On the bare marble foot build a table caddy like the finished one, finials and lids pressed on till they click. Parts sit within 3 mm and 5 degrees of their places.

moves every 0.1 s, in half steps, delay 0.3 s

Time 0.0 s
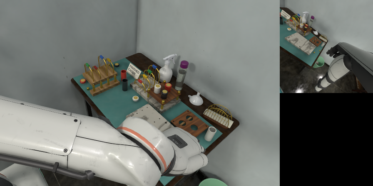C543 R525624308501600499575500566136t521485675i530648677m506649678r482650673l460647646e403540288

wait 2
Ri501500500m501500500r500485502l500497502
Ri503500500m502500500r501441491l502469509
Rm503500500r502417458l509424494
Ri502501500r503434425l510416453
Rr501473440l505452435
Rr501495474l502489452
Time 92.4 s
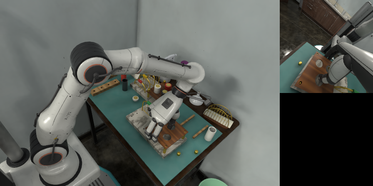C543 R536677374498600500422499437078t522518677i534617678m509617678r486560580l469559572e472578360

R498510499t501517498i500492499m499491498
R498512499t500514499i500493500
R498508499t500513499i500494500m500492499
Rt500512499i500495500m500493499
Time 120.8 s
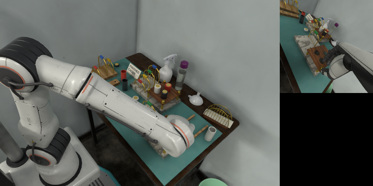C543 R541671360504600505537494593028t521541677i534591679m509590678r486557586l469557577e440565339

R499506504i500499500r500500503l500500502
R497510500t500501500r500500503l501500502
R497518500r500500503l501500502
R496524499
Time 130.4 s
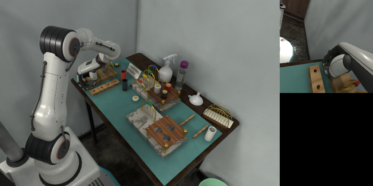C543 R434693465494600500400494502001t521554675i533584677m508570675r486559580l469559573e444578386

hold
hold
R500484497
R502466497500502500500i498494499
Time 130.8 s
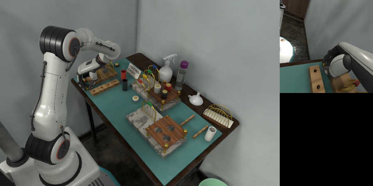C543 R434693465494600500400494502001t521554675i534584677m508569676r486561579l469560572e444578386

R513452487503506500500
R525448474502512501500m500498499
R544452453500520500500t502508498i499493498
R564460438500528500500
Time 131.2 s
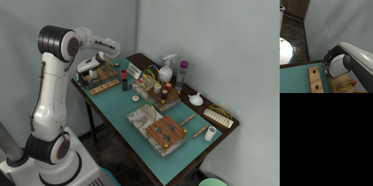C543 R435687464494600501400494504001t521555675i533584678m508569676r486561579l469560572e443576382

R575466427500532500500i499492498
R576472425499534502500
R575476424497534500500
R576478422497534500500
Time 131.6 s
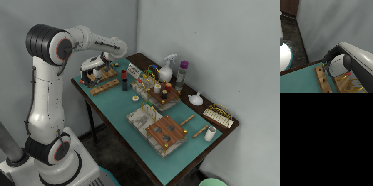C543 R447678452493600503403493523000t521555675i534584678m508568675r486561579l469560572e442569367

R576482425498534499500
R576482425498534499500
R578484424497534498500
R576484425496534499500
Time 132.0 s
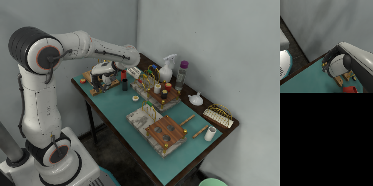C543 R464674437493600506412491547000t521555675i534584678m508568675r486561579l469560572e439566353

R576486425497534500500
R578488424498534499500
R578490424497532498500
R578488424497534498500t503509498i498491497m500498500
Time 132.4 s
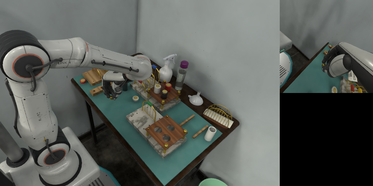C543 R480670420494600507428491569000t521555675i534584678m508568675r486561579l469560572e435565345

R579488425496534499500
R578492426496534499500
R578494426497534498500
R578494424498534499500t503510497i498490497m500497499
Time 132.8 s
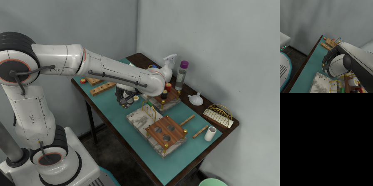C543 R497668404496600508448491585000t521555676i534584678m509567676r486561579l469560572e434564343

R575496427498532499500
R570500433496530499500
R556506445496526499500
R541512461498518499500
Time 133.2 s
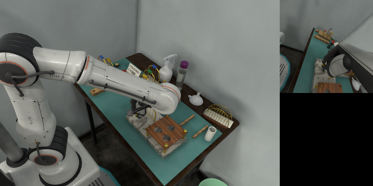C543 R514667388497600510471490595000t522554676i534584679m509566676r486561579l469560572e437565342

R524518479498510499500
R509520495
R500512500
hold
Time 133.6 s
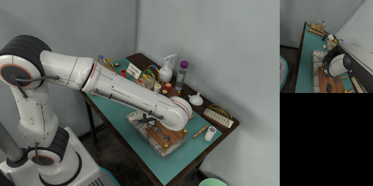C543 R523669379498600509485491598000t522554676i534584679m509566676r486561579l469560572e441565341

R497500500500500497500
R500500500
hold
hold
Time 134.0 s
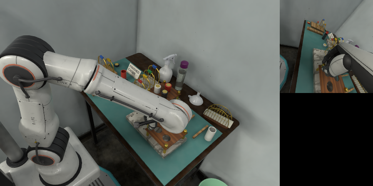C543 R523671379499600508485491599000t522554676i534584679m509566676r486561579l469560572e441565341

hold
hold
R499500502
hold
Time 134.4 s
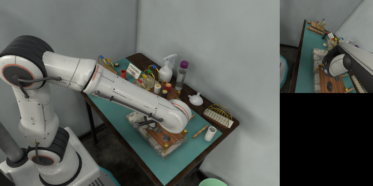C543 R523671379499600508485492599000t522554676i534584679m509566676r486561579l469560572e441565341

hold
hold
hold
hold
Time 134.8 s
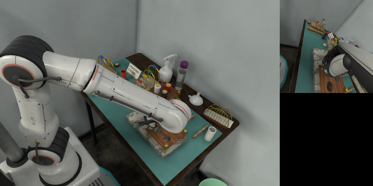C543 R523671379499600508485492599000t522554676i534584679m509566676r486561579l469560572e441565341

hold
R498502499
R499506502498500499500
R499508502
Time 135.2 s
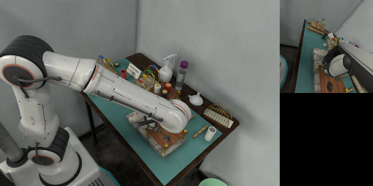C543 R523671379499600508485492599000t522554676i534584679m509566676r486561579l469560572e441565341

R499506502
R499504502
R499504502
R500504500
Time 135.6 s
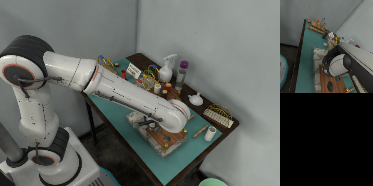C543 R523673380500600508485492599000t522554676i534584679m509566676r486561579l469560572e442565341

R498504499t501510497
R498508499
R498510499
R500508500
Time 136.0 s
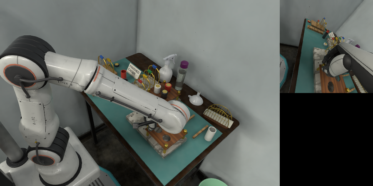C543 R523674380500600508485492599000t522554676i534584679m509566676r486561579l469560572e442565341

hold
hold
hold
R498498499t501506499i499495499m500499500
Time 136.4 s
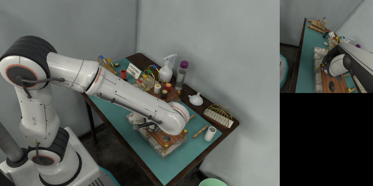C543 R523675380500600508485492599000t522554676i534583679m509566676r486561579l469560572e443565341

Rt501500500i500499500m500499500
R499498502t500499500i500501500m500501500
R499496504t500498500i500502500m500502500
R499490504m500503500
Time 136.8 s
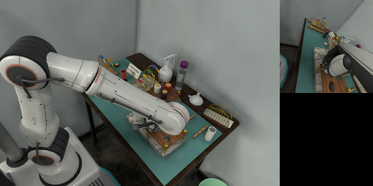C543 R523675380500600508485492599000t522554677i534584679m509566676r486561579l469560572e443565341

R498484506t500498500i500503500m500504500
R496480512t500492500i500507500m500514501r500498505l501497503
R495480519t499489500i500509499m500522501l500498504
R496484525i500505499m500518501r500498509l501497508
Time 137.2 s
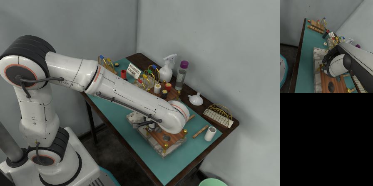C543 R523673381500600508485492599005t522551677i534586679m509569676r486561579l469560572e442565341

R495492526t500497500i500500499r500498507l500499505
R496500518500500500500i500498500m500503501r500500505l501500503
R497504508i500498500r500500503l501500502
R499510502r500500503l501500502
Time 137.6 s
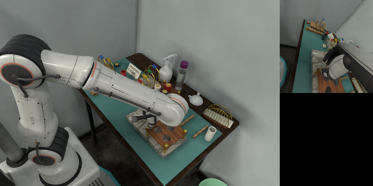C543 R522670386500600507485493599030t521541677i534594678m509591677r486558589l469556580e440565342

R498514499l500500502
R497518498500500500500r500499502l500500502
R496524499t499499500
R496528499t499497501l501499501
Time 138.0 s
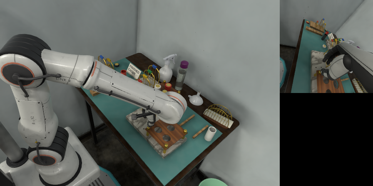C543 R522671387500600507485493599028t522543676i534592678m509592678r486558593l469556582e440565342

R496532499t499496501
R496534499t499495502l501500501
Rt499494502
R496524502
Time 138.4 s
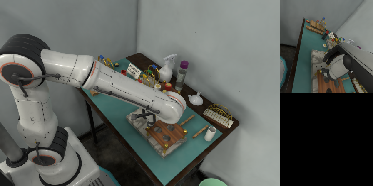C543 R521672386500600506486494599026t522545675i534592678m509592678r486557594l470555584e440565342

R498512503t499492503
R500500503t499492503
R502492501t500493502
R501492498t500494501
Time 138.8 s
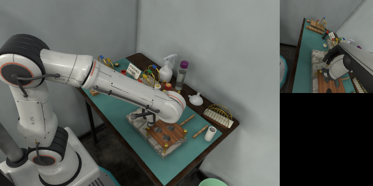C543 R521672386500600505485495599027t521543676i534592678m509592678r486557594l470556585e439565342

R501494498t500499500
Rt500503499
Rt500504499
R499498502t500504499
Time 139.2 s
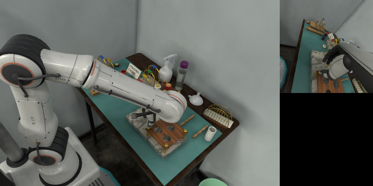C543 R522670387500600507485493599034t521537678i534592678m509592678r486557594l470556585e439565342

R498486503
R494474511500498500500
R485472532500496500500
R475478554500492500500
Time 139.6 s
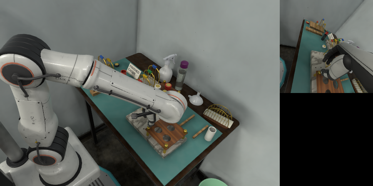C543 R522669387500600507485493599029t521541677i534592678m509592678r486557594l470556585e439565342

R465482574500488500500
R459484588500488500500
R456488595500488500500
R456490595503486500500
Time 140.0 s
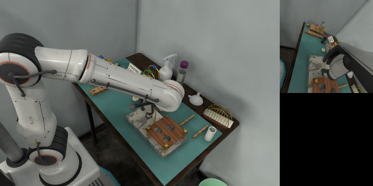C543 R517664398499600507480493598029t521541677i534592678m509592678r486557594l470556585e436564342

R456492595503486500500
R458492596503486500500
R458494596503486500500
R456496595504488501500
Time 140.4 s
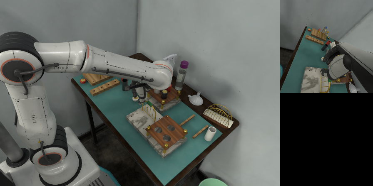C543 R507662418499600505470495595029t521541677i534592678m509592678r486557594l470556585e436565344

R456496595504488501500
R457498594503486500500
R458498596503486500500
R456500598504488501500
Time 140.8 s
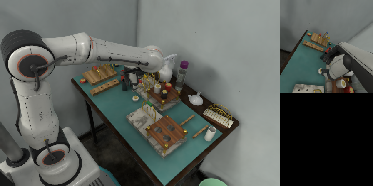C543 R498661440498600505460495592029t521541677i534592678m509592678r486557594l470556585e440565349

R459500595504488501500
R458500596504486501500
R458500596503486500500
R456502595503486500500
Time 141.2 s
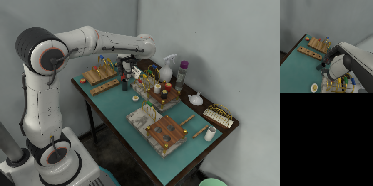C543 R489661461498600505451495587029t521541677i534592678m509592678r486557594l470556585e445568359

R456502595504486501500
R458504596503488502500
R459504595502488501500
R458506596503486500500
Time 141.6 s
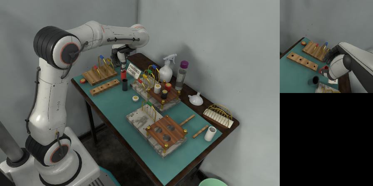C543 R479662482497600504442495581029t521541677i534592678m509592678r486557594l470556585e450573372

R457506594504486501500
R458508592504488501500
R460512593504488501500
R460514593504488501500
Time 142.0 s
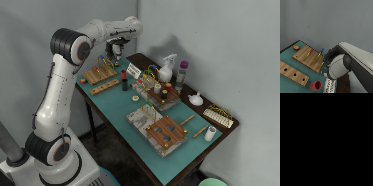C543 R470663503497600503434495575029t521541677i534592678m509592678r486557594l470556585e453582389

R462522587503488500500
R469532572503490500500
R482550542504494501500
R496568515
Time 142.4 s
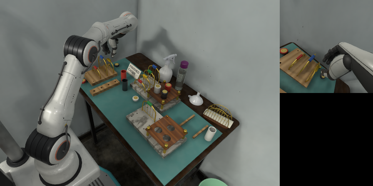C543 R461666523496600503427495568029t521541677i534592678m509592678r486557594l470556585e454598406

R503570500
R502562497
R502548497
R502534497
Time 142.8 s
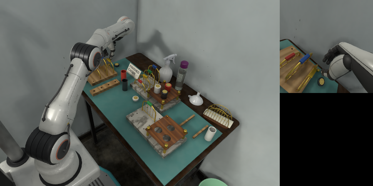C543 R458680529496600504425494566029t521541677i534592678m509592678r486557594l470556585e454606412

R502514497
hold
hold
hold
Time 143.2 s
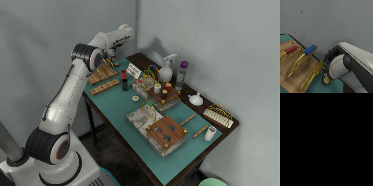C543 R459688529496600504425494566029t521541677i534592678m509592678r486557594l470556585e455607412

R498498499
hold
hold
R498496496
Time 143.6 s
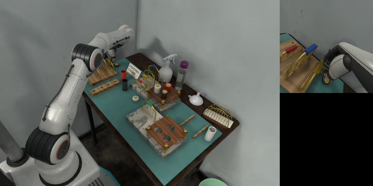C543 R459688529496600505425494566029t521541677i534592678m509592678r486557594l470556585e455607412

hold
hold
hold
hold
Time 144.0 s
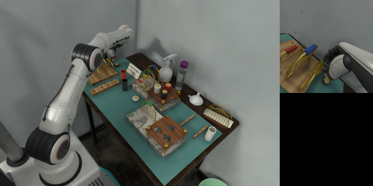C543 R458687529496600505425494566029t521541677i534592678m509592678r486557594l470556585e455607412

hold
hold
hold
hold
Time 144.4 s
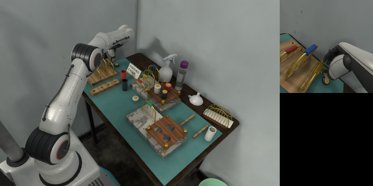C543 R458688529496600505425494566029t521541677i534592678m509592678r486557594l470556585e455607412

R501496496
hold
hold
hold
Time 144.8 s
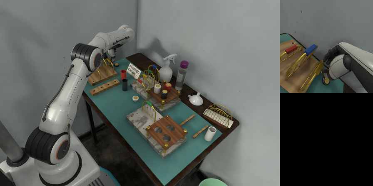C543 R458687528496600505425494566029t521541677i534592678m509592678r486557594l470556585e455607412

hold
hold
hold
R503506500i500499500
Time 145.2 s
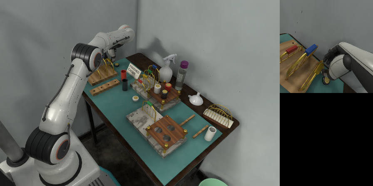C543 R459687528496600505425494566029t521541677i534592678m509592678r486557594l470556585e455607412

R504514501t501504499m500498499r500500499l500500499
R503522500t500502500i500498500m500497500r500501500l500499500
R500522497i500499500m500499500l500499500
R500514497t500505499i500497499m500498499r500500498l500500498
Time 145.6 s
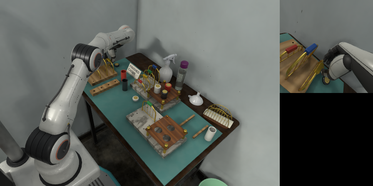C543 R459689529496600504425494566027t521542676i534591678m509591678r486557594l470556585e455608413

Rt500501500i500500501m500499500r500499500l500501500
R500500497t501504499i500498500m500498500r500500499l501501499
Rt501506498i499497499m500497499r500500496l501501497
R500500497t501510497i499495498m500495498
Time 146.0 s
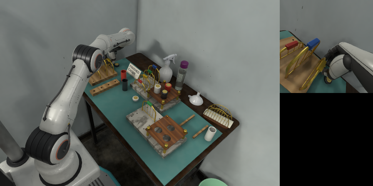C543 R459692529496600504425494566021t521546676i534589678m509589677r486557593l469555583e455609413

Ri499496499m500495499r500500496l501501496
Rr500500496l501501497
Rt500503500r500501496l501501497
Ri500497499r500501496l500501497
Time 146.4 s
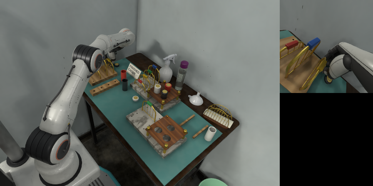C543 R459693529496600504425494566009t522554674i533585677m509584676r486557589l470557580e455609413

Rt501504499i500496499m500499499r500501496l500501497
Ri500495499m500498499r499501496l500501497
Rt501504499l500501497
Rm500499500r499502498
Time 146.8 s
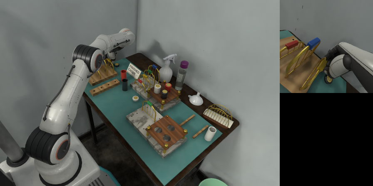C543 R459693529496600505425494566008t522554674i533585677m509582676r486558584l470558576e455609413

Rt501504499r500502498
Rt501505499m500499500l500500499
Ri499495499r500502499
hold
